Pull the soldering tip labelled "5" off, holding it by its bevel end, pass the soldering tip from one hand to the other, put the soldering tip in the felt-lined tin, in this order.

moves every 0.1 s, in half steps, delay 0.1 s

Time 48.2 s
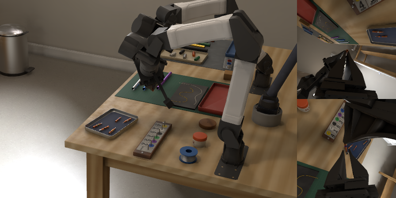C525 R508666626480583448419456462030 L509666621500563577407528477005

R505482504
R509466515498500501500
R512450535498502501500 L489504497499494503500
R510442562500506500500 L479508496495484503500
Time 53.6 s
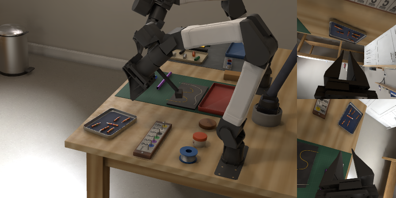C525 R502658659470583453412457481030 L494669608439577521467500406017

hold
hold
hold
hold
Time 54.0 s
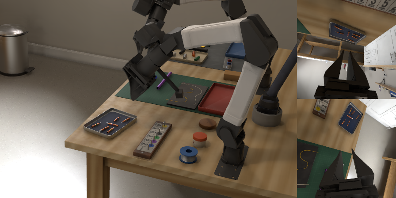C525 R502658659469583453412457481030 L494669608439577521467500406017

hold
hold
hold
hold
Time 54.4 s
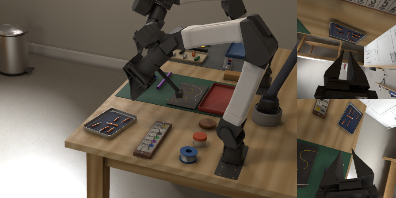C525 R502658659469583453412457481030 L494669608439577521467500406017

done
